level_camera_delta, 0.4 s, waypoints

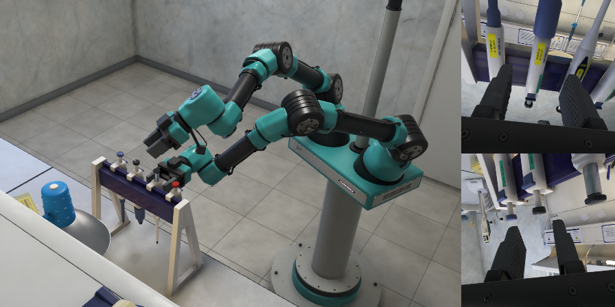R -184 745 1087, -75 61 -26, 32 0 -95, 34. L -182 917 1141, -58 0 -82, 82 0 -58, 56. Camera 1118, 2 57 82, 100 -4 0

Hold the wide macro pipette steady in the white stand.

R498501499 L495500491500500500484
